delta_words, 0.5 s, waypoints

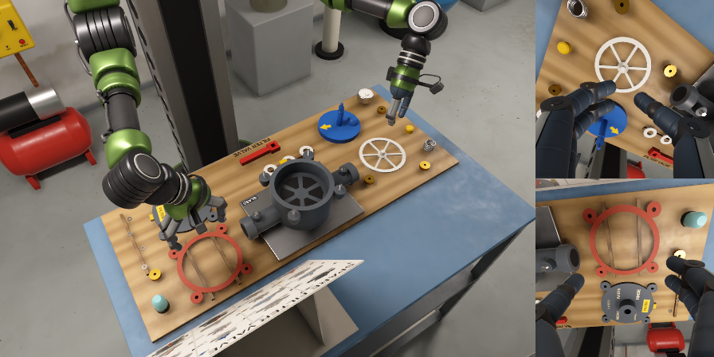R -180 730 432, 0 100 0, -85 0 -52, 90, tips 0 -54 146, 12 53 147, -12 53 147. L 289 730 750, 0 100 0, -53 0 -85, 20, tips 0 19 145, 12 -18 147, -12 -18 147. Base. Camera 903, -4 79 61, 100 5 0

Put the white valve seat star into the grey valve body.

R down 77 open 1t500500500i500500500m500500500 L left 1 down 76 close 1t500500500i500500500m500500500 B500500500
